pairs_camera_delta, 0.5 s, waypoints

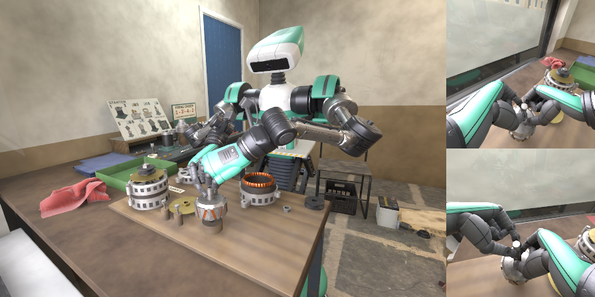R -36 112 557, 29 90 -31, -90 15 -41, 4, tips 15 34 124, 16 60 125, 6 45 63, -10 43 56, -22 42 51. L -35 78 538, -24 61 76, 90 -15 40, 1, tips 14 -35 124, 16 -56 126, 7 -45 63, -10 -43 56, -22 -42 51. Base. Camera 371, -5 -97 -25

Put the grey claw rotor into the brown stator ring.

R: position x=+24 y=-49 z=+18 rotation rx=-0.1 ry=-0.1 rz=+0.0 grip=-4 thumb thumb_x=+5 thumb_y=+37 thumb_z=-19 index index_x=+7 index_y=-35 index_z=-19 middle middle_x=+0 middle_y=+0 middle_z=+0 ring ring_x=+0 ring_y=+0 ring_z=+0 little little_x=+0 little_y=+0 little_z=+0 | L: position x=+24 y=-51 z=+16 rotation rx=-0.1 ry=+0.0 rz=+0.1 grip=-1 thumb thumb_x=+8 thumb_y=-35 thumb_z=-18 index index_x=+8 index_y=+36 index_z=-21 middle middle_x=+0 middle_y=+0 middle_z=+0 ring ring_x=+0 ring_y=+0 ring_z=+0 little little_x=+0 little_y=+0 little_z=+0 | base forward=+0 left=+0 turn_left=+0.0
